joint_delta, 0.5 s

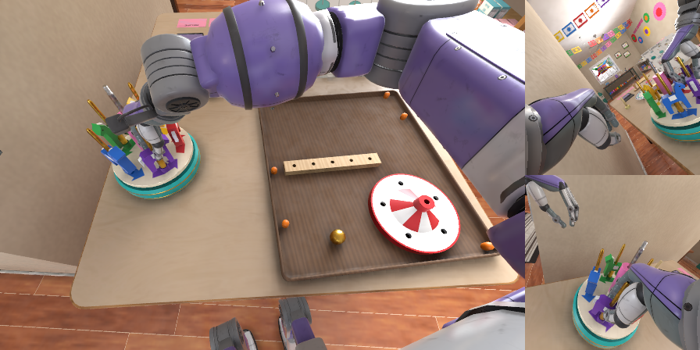R joints 116 21 -94 106 53 -57 70, 497 109 858, -9 20 -98, 87 49 2, 15, tips 15 30 124, 21 61 125, 4 59 126, -13 57 122. L joints 100 94 -84 108 147 -16 -66, 518 362 909, 43 -24 -87, -76 42 -50, 10, tips 15 -34 125, 21 -60 126, 4 -59 125, -12 -60 122. Torso joints 342. Base. Head -18 59. Camera 174 -21 1205, 48 -16 -86, -31 -95 0

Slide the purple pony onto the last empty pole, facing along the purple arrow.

R501500501500502499499504t500497500i500502500m500502500r500502500 L500500500500500500500501t500500500i500500500m500500500r500500500 B500500500
